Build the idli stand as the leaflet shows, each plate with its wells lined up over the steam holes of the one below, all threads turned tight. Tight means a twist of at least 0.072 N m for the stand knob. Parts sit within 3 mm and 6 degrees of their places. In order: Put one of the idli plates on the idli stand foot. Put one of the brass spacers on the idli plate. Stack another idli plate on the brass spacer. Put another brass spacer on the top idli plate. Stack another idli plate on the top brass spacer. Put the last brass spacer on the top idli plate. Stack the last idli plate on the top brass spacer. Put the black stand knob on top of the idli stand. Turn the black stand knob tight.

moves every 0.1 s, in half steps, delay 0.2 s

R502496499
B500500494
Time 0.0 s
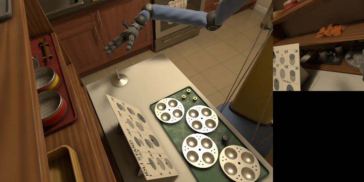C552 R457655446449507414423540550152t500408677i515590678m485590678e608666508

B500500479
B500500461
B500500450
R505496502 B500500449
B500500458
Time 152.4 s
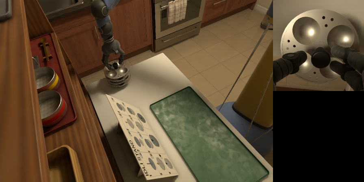C552 R446688452500600500418500443042t500468676i515532678m485532678e518558522

R500496500500402500500
R500496500503400501500
R502496499501400502500
R502496499500400500500e493492488
R501498502500400500500
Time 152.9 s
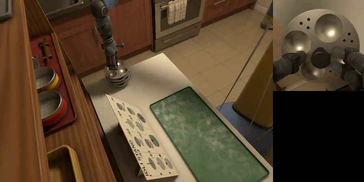C552 R445688452500600500494500400042t500467676i515532678m485532678e518556521

R499496496500400500500
R501496497501402502500
R501494497501400502500e490492485
R502496499501400502500
R501496497500400500500
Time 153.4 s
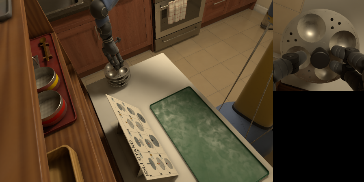C552 R444688452500600500575500433042t500467676i515532678m485532678e517554520

R504498499502400499500
R502496495500400500500
R503496497500402500500e492490484
R506496498501400502500
R505494496501400502500
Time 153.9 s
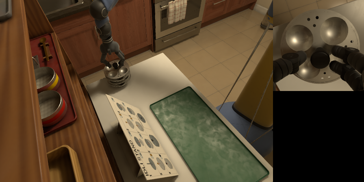C552 R444688452501600500598500518042t500467676i515532678m485532678e516552518

R506496498500402500500
R505496496500400500500e492490484
R506498498500400500500
R506496498500400500500
R507496502500400500500
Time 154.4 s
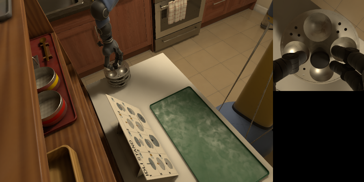C552 R445688451500600500547500588042t500467676i515532678m485532678e515548517

R506494500500400500500e495488487
R507496502500402500500
R506496500500412500500
R504496500500448500500
hold
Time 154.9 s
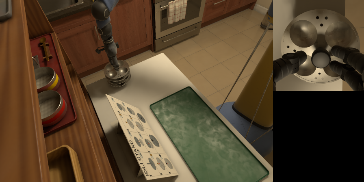C552 R445688451500600500460500592042t500467676i515532678m485532678e514545515

hold
R503496501t500501500i500498500m500498500
Rt500505500i500495500m500495500
R503496501
Rt500505500i500495500m500495500
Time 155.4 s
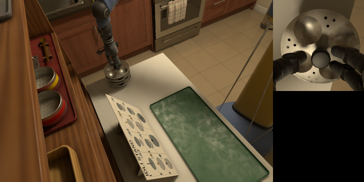C552 R445688451500600500447500585041t500468676i515531678m485531678e514544515

R503496501501502502500t500505500i500495500m500495500
Rt500505500i500495500m500495500
R502496499500502500500t500505500i500495500m500495500
R502496499500508500500t500499500i500500499m500495500
R502496499500542500500t500503499i500497499m500498499
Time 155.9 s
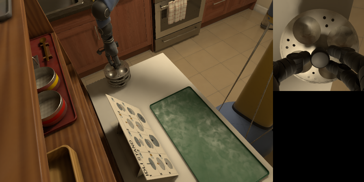C552 R445688451500600500448500585027t500475677i515525678m485524678e514544515

R502496499498578501500t500509497i500493498m500494498e497510497
R500498500498598501500t500514495i500489497m500491496
R499496498500602500500t500515494i500489496m500489496
R500496500500602500500i500489497
R498496501500600500500t500514495
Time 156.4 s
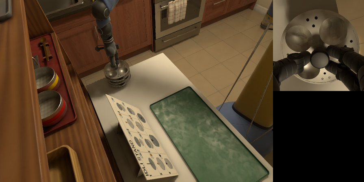C552 R445688451500600500502500600024t500476676i515523678m485522678e514545516

R499496503500600500500e498512494
R499496503500602500500
R501496502500602500500
R501496504500602500500
R502496506500602500500
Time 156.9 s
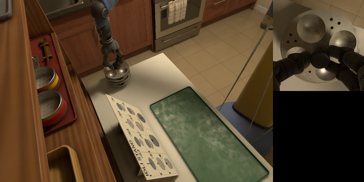C552 R444688451500600500581500559023t500477676i515523678m485522678e515549517

R502496506500600500500e499510496
R502496506501600502500
R504496505501602502500
R505496507500602500500
R505496507500600500500
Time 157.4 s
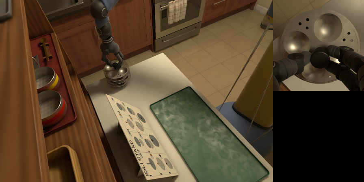C552 R444689452500600500596500472023t500477676i515523678m485522678e516552518

R507494506500602500500
R506496504500602500500e499512496
R508496503500602500500
R507494502500602500500
R507496502500600500500e498508494
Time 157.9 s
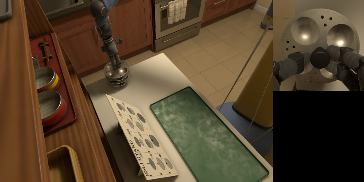C552 R444689453500600500535500406023t500477676i515523678m485522678e517555520

R508494499500600500500
R508494499500602500500
R508496499500602500500
R507494497500600500500
R507494497500602500500
